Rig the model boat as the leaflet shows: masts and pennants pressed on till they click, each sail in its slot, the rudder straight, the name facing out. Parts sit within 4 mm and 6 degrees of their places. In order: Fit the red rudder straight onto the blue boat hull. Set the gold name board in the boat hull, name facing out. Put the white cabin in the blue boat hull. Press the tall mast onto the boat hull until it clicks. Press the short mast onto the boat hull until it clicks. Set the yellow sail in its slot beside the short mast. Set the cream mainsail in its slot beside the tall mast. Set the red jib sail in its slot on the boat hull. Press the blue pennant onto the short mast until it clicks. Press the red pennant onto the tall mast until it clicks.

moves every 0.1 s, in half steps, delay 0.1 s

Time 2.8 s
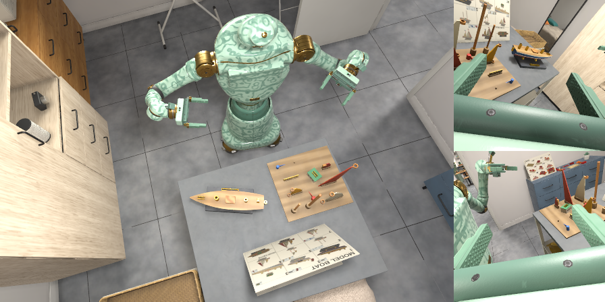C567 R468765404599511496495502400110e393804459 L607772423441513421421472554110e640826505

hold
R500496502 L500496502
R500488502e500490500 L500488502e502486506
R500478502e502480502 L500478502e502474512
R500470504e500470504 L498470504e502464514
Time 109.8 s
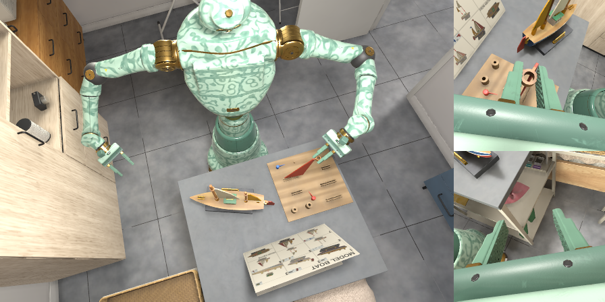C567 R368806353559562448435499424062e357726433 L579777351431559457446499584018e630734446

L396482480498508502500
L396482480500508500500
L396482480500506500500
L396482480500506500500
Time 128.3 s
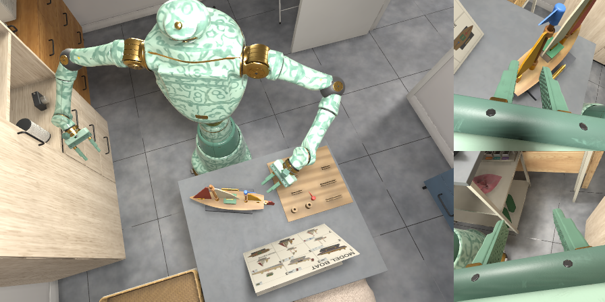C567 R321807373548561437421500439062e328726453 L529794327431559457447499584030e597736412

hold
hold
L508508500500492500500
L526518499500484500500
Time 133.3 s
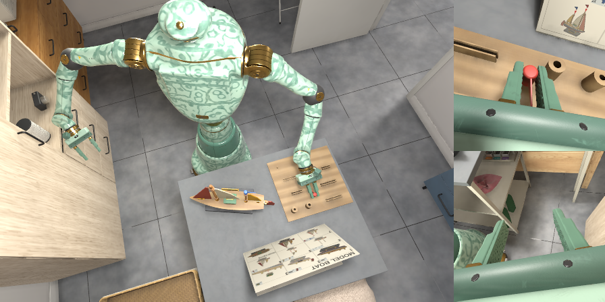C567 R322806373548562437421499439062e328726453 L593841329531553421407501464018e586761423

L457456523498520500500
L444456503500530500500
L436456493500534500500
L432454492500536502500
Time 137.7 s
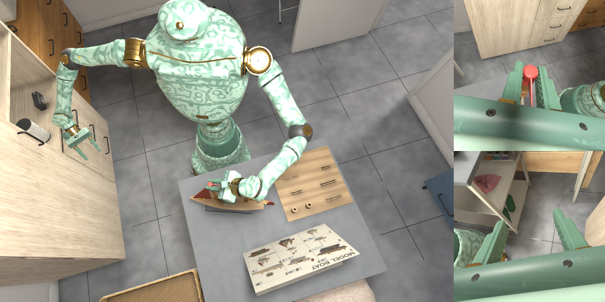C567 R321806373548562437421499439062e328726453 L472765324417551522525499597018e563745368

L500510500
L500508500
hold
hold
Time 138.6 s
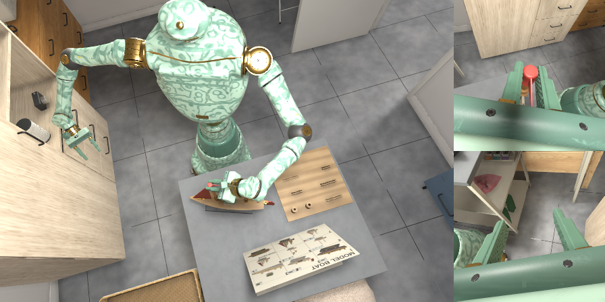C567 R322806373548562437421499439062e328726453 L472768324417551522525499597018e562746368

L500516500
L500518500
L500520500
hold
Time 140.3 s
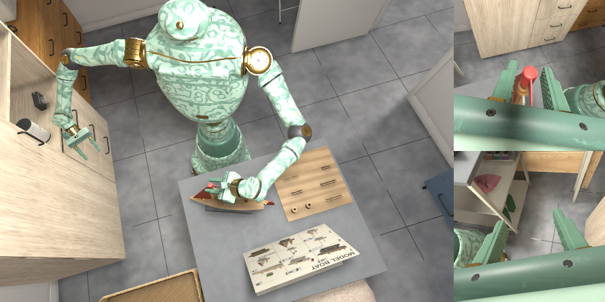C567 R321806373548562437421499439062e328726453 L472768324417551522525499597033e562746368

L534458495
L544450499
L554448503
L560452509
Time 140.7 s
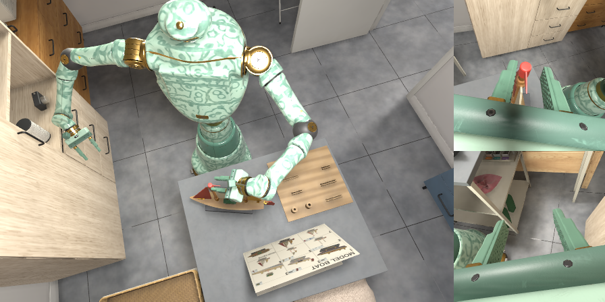C567 R321806373548562437421499439062e328726453 L480758323417551522525499597033e567741369

L550462509
L534474507
L518488502
hold
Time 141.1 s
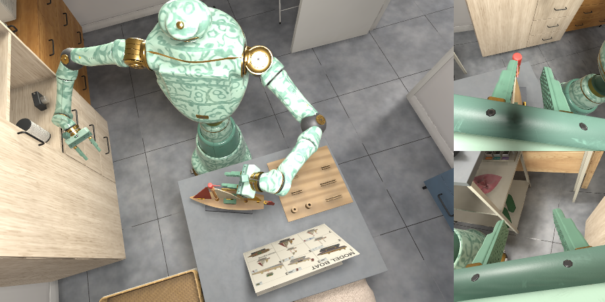C567 R322806373548562437421499439062e328726453 L490751325417551521525500597033e574736372

L500500500
hold
hold
hold
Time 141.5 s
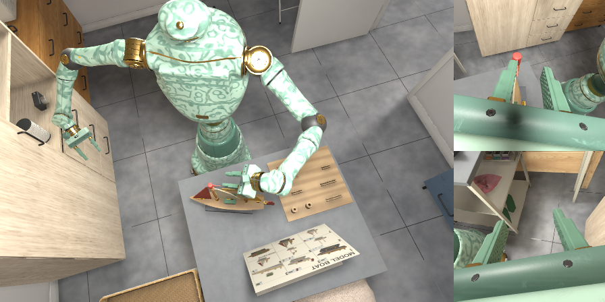C567 R322806373548562437421499439062e328726453 L490751325417551522525499597033e574736372

hold
hold
hold
hold
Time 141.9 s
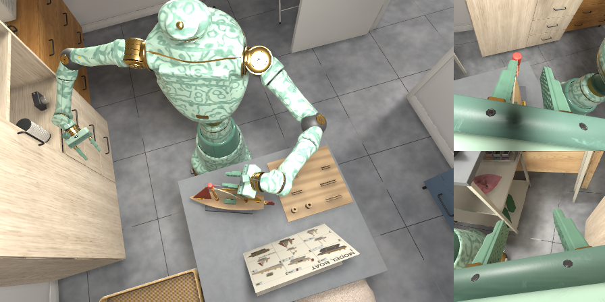C567 R322806373548562437421499439062e328726453 L490751325417551522525499597033e574736372

done
